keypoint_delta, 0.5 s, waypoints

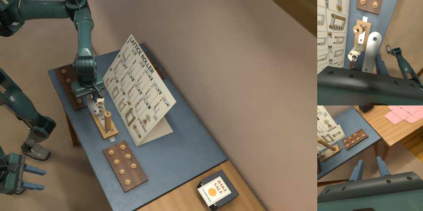R -259 914 328, 70 71 9, 13 0 -99, 39. L -152 930 667, 0 100 1, -86 0 -51, 31. Base. Camera 1131, 11 81 58, 99 -13 0

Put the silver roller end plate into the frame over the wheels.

R500500500 L500505496527500516473501484 B500500500
